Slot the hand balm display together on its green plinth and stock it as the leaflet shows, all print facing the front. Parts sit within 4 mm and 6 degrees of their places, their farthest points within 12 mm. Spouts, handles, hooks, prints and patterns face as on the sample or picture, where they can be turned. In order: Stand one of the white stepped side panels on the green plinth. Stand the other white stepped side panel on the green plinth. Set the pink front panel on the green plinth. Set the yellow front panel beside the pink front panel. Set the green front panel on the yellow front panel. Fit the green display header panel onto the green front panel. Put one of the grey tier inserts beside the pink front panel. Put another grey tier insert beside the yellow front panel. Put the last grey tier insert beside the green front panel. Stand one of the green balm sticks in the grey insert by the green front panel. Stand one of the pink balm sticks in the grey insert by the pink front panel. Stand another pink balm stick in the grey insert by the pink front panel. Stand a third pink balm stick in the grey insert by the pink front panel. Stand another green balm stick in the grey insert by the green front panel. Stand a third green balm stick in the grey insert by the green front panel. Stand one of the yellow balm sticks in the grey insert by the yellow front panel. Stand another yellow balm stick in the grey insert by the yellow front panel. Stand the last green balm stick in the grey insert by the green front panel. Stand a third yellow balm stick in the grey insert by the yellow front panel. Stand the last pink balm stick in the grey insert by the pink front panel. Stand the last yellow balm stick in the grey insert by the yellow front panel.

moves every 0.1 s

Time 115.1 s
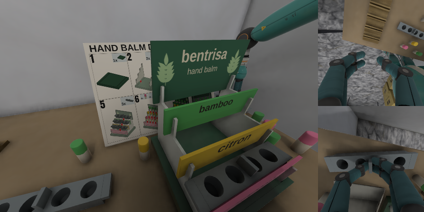C534 R582561366499600500556501417002t500489645i512508647m488508647e608467307 L394489213499600499585502552026t500522645i512479646m488479647e395441139 E470533

hold
Ri500484492m500484492
hold
hold
R500494500
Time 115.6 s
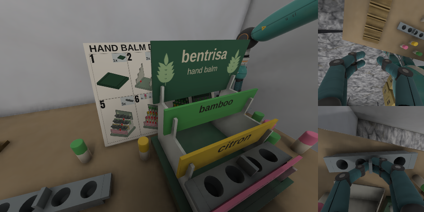C534 R582561366499600500556500417002t500489645i512508646m488508646e608467307 L394489213499600499585502552026t500522645i512479646m488479647e395441139 E470533

R500486500
R500474500
R500464499
R500453500
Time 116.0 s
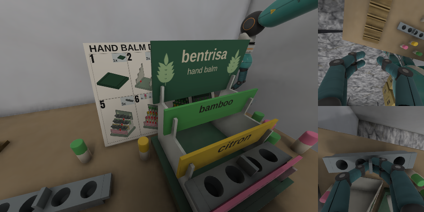C534 R582548366499600500555501417002t500490645i512508646m488508646e611462305 L394489213499600499585502552026t500522645i512479646m488479647e395442139 E470533

R500450500
R500466500
R500489500
hold
